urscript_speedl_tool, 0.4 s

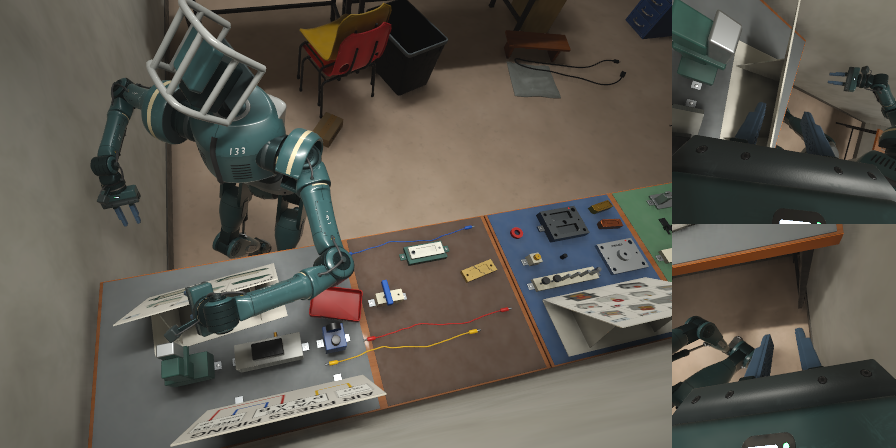R -648 1161 589, 14 86 -49, -96 -1 -29, 32. L -306 911 235, -55 78 30, -26 -50 83, 50. Base. Camera 1223, 5 89 46, 100 -5 0

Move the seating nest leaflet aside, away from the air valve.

speedl(in_tool([0.000, 0.000, 0.000, 0.00, 0.00, 0.00]), a=5) # right
rq_move(182) # right
speedl(in_tool([-0.044, -0.008, 0.091, -0.01, 0.01, -0.01]), a=5) # left
rq_move(161) # left
set_base([0.000, 0.000, 0.000])
